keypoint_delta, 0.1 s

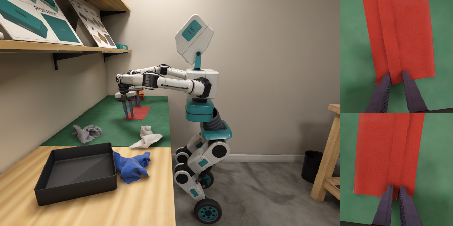R -258 419 1506, 15 99 -7, -99 16 7, 14. L -266 419 1228, 15 99 5, 99 -15 -6, 26. Base. Camera 443, 1 31 95, 100 -2 0

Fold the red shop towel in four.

R516497497514505504434502510 L515497502511505495443499499 B500500500
